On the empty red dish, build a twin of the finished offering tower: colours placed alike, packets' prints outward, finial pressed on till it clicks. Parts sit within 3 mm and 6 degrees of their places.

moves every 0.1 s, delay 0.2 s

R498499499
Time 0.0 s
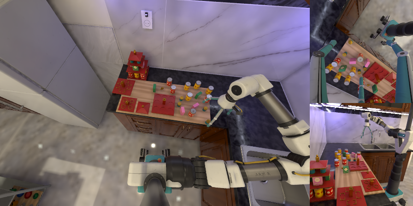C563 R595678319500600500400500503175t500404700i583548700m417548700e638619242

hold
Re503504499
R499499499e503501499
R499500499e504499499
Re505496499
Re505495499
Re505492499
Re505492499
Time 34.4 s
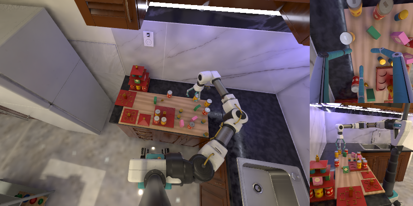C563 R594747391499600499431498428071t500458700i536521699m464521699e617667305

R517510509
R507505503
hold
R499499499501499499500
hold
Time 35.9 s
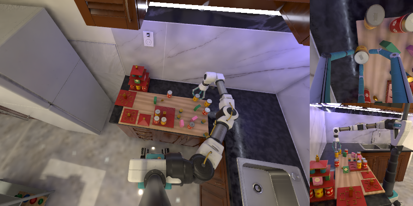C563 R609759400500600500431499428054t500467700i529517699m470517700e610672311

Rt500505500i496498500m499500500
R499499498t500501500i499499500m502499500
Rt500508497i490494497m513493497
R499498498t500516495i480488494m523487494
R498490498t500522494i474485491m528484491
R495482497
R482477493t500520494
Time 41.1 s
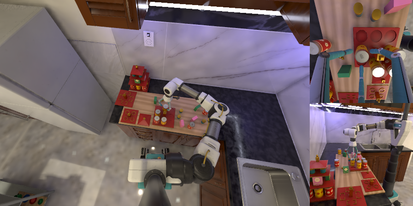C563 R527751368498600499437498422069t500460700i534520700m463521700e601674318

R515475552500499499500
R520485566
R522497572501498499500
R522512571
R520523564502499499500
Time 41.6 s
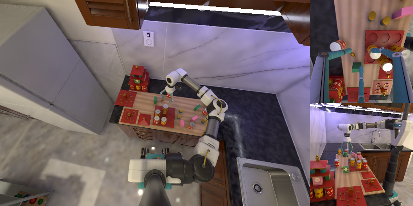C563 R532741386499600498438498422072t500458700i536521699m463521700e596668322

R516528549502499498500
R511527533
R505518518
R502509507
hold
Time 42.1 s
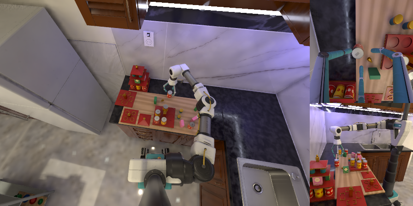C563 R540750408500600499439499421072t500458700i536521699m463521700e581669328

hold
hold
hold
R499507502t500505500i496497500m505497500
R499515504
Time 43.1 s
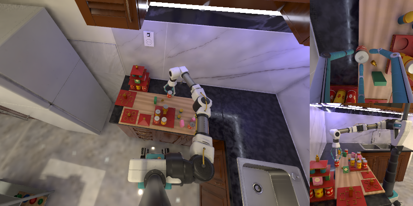C563 R540758410500600500439500421057t500466700i531518700m470517700e576673329

Rt500506500i496497500
Rt500501500i495497500
Rt500504499i495497499m507496498
Rt500512496i486492496m517490495
R499497499t500520494i477487492m526485492
R498487498t500522494i474485491m529483491
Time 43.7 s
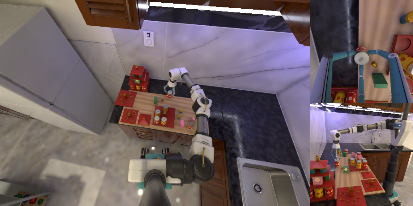C563 R540760411500600500439500421048t500472700i526515700m472516700e576674329

R496475495t500520494
R489461485i474485491
R480454473500499501500m527483491
R471452460500498501500
R463455450500497500500
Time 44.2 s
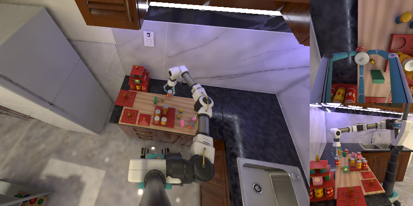C563 R539753408500600500439500421045t500474699i526514699m473516699e578672329

R459459444500496500500
R456462441499496500500
R456467440499497500500
R456471441499497500500i473486491m527482491
R461479448499497500500
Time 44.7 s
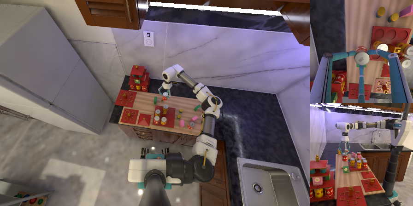C563 R524737388500600501443501418045t500474699i526515699m473516699e588665326

R468488457
R479506472
R489524485499499500500
R495543494
R498553498e500524496
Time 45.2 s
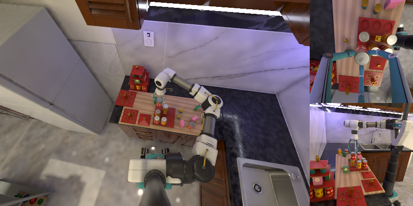C563 R511732371500600501445501416045t500474699i525515699m472516699e588664327

R499550499e500521496
R500540499
R499523499
R499511498
hold
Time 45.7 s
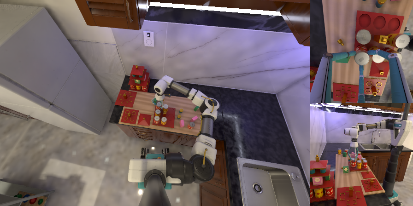C563 R511751370500600500445500416045t500474699i525515699m472516699e587672326

hold
R499498499
hold
R499499500500500501500
R499500501499500501500
R499503502498500501500
R499505501
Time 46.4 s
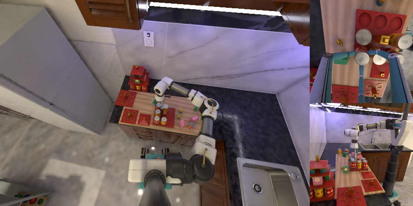C563 R510753370500600500446500416045t500474699i525515699m472516699e587674325

R499506500
R499506499
R499505499
R499504499
R499503499
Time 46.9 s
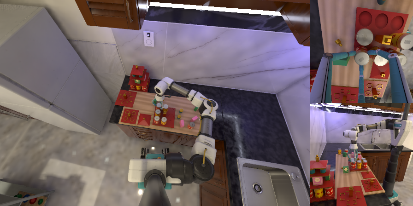C563 R510755371499600498446498416045t500474699i525515699m472516699e586675325

hold
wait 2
Rt500510498i486493496m514492497
R499498498t500501500i500500501m500500501
Rt500499500i501500500m499500500
R499498499t500498500i501501500m499500500
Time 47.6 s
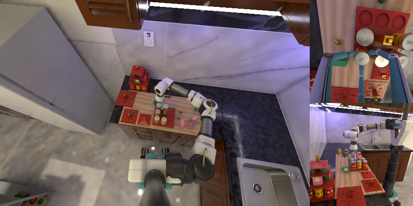C563 R510757371499600498446498416046t500474699i525515699m472517700e586676325

R499497499i501501499m499500499
R499493499t500498500i502501500m499501500
R499482499t500491500i507503500m494504499
R501472499t500488500i509504500m492505500
R508467500t500490500i507504500m495503500
R518469501500499500500
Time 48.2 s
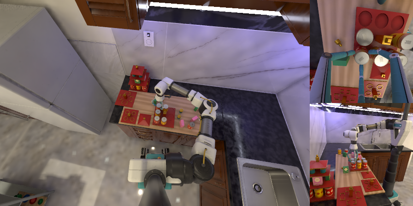C563 R510755371499600498446498416056t500468699i529518700m468519700e587675325

R538476503500498500500
R556482505500497500500
R571489506500497500500
R578493506500496500500
R581497506500496499500
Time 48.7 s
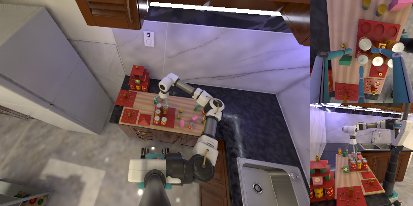C563 R521744372499600499447498415072t500458699i536521700m463522700e595669323

R581499507500496499500
R581501507500496499500
R580502507500495500500
R580503507501495500500
R580503507501495500500
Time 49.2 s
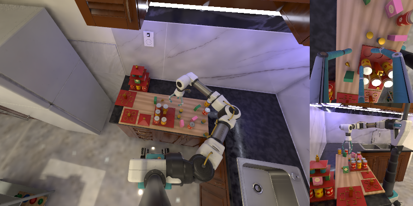C563 R553743375499600499452498413072t500458699i536521700m463522700e613667310

R581504507501495499500
R581505507501495499500
R581506507501495499500
R580507507501495499500e512498485
R580507507501495499500e509497488
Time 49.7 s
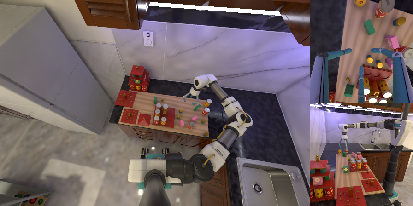C563 R586745379499600499458499409072t500458699i536521700m463522700e624666298

R580507507501496499500
R577508507501496499500
R572509506
R558510504500498499500
R543509502
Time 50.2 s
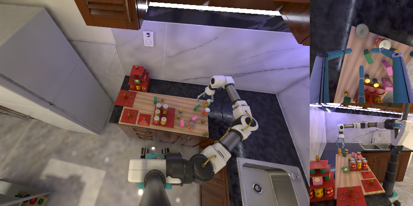C563 R618749382499600500464499407072t500458699i536521700m463522700e627666293

R524505501501499499500
R510501500501499499500
R502499499
hold
hold
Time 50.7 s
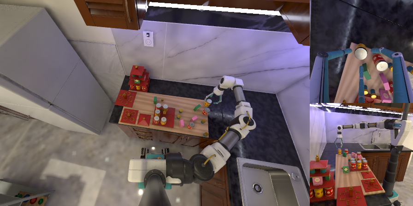C563 R636752384499600500466500406072t500458699i536521700m463522700e625667295

R499506500t500502501i498498500m502498500
R499514501500501499500t500505501i496497500m504497500
R499519502t500505500i496497500m504497500
R499519501t500506500i495498500m505498500
R499514500t500506500i495498500m505498500
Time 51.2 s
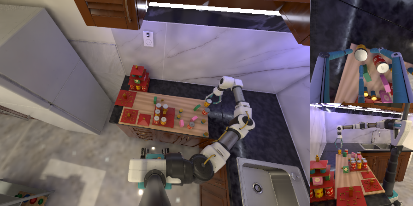C563 R636755384500600500466500406065t500462700i534519700m466520700e625668296

R499509498t500505500i495497500m505497500
R499505498t500506500i496497500m505497500
Rt500506500i496497500m500499500
Rt500505500i495497500
Rt500504498i494497498m508495498
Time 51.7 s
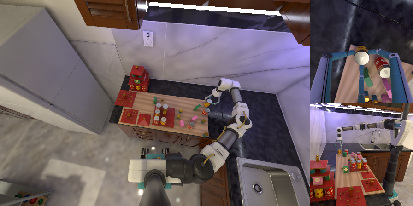C563 R636761385500600500466500406050t500471700i527516700m472517700e623670297

Rt500511496i485492495m520489494
R499496498t500519494i476486492m529484491
R498486498t500520494i474486491m530484490
R496473498500499500500
R487457495m528483491
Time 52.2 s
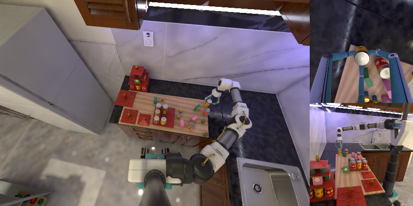C563 R636761384500600500466500406046t500473698i525514699m472516699e623671297

R476447491500498500500
R460446485500497500500
R447452479500497500500
R436463475500496500500
R430471473499496500500
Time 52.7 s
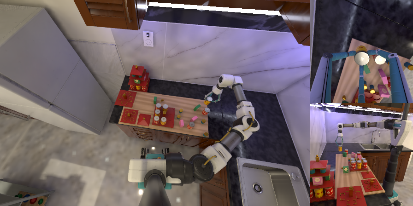C563 R628744382500600500468500405045t500474698i525514699m472516699e627664293

R426480472499496501500
R425486472499496501500i473487491
R425492472499496501500e499499502
R425496471499496501500e497500505
R425500472499495501500e494500510
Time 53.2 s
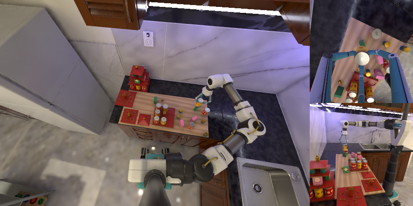C563 R600735372501600500473501404045t500474698i525515699m472516699e631661288

R425504471499495501500e492505512
R425508472500496500500e488508517
R425511472500496500500e485509521
R426515472500496500500
R429520473499496501500
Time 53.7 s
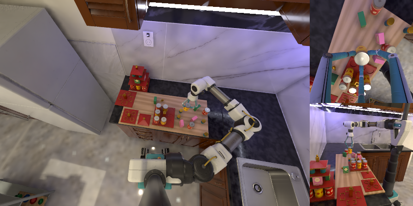C563 R570737361501600500479501402045t500474698i525515699m472516699e628662292

R435526474499497501500
R442531477
R458531483500498500500
R473528489
R487518494
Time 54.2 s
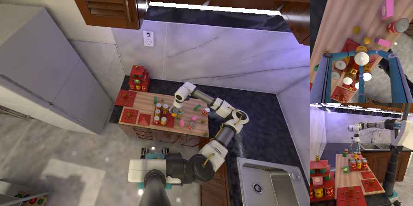C563 R544746351501600500484500401045t500474698i525515699m472516699e620667303

R494509497500500501500
hold
R500499499t500518496i473487491m529485491
hold
hold
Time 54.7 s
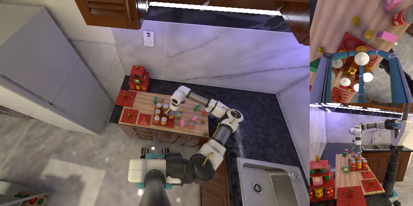C563 R540753349500600500485500401045t500474698i525515699m472516699e616672306

hold
R499499500
R499500501
R499503501
R498505500
R498506499
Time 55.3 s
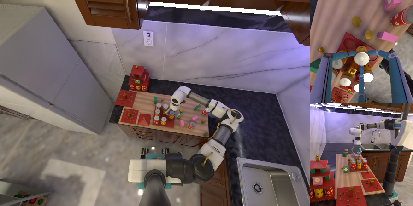C563 R540753349500600500484500401045t500474699i525515699m472517699e616672306

R499505499t499517495i472488490
R499505499
R499504499
hold
hold
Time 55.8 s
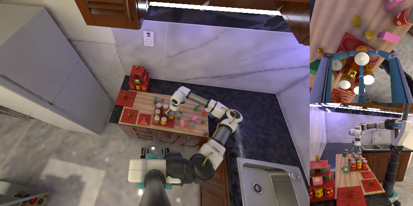C563 R540756350500600500484500401045t500474698i524516699m472517699e616673306

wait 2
Rt500509498i486493496m515492496
Rt500500501i500500501m500500501
Rt500499500i501500500m499500500
R499497499499500500500t500499500i501501500m499501500
R499496499t500498499i501501499m499501499
R499492499t500498500i502501500m498501500
R499484499t500489500i507504500m494504500
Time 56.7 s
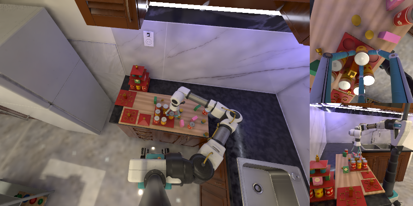C563 R540756350500600499484499401050t500472699i526517699m469518700e616673306

R500474498t500487500i509504500m493504500
R504469497t500490500i508503500m496502499
R512468493m499500500
R527472486t500499501
R543475479
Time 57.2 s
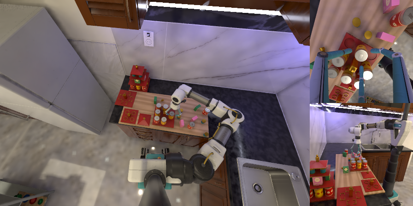C563 R541748349500600499484499401071t500458699i536521699m463522699e617671306

R556481471501499500500e543483446
R564488466e546482435
R566498462
R564508460500499500500
R558518460
